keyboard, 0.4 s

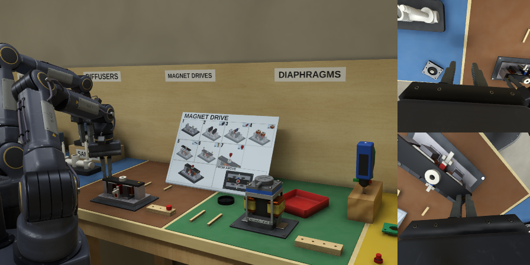R -350 413 1346, 0 100 0, -97 0 -24, 8. L -465 317 1524, 0 100 0, 86 0 -52, 35. Base. Camera 499, -1 20 98, 100 4 0

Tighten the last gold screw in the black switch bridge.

R> r1 w1 z15
